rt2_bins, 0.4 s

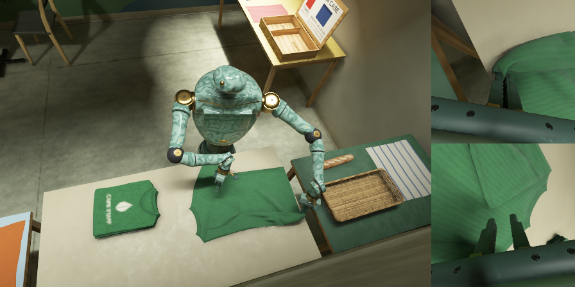R 462 -47 901, 54 -21 -82, 75 -34 57, 24. L 594 465 866, 39 -12 -91, -42 -91 -6, 3. Base. Camera 972 -185 2293, -51 9 -86, 4 100 8

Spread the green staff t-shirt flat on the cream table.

0 128 128 128 128 128 128 200 109 129 118 136 164 126 249 128 128 128
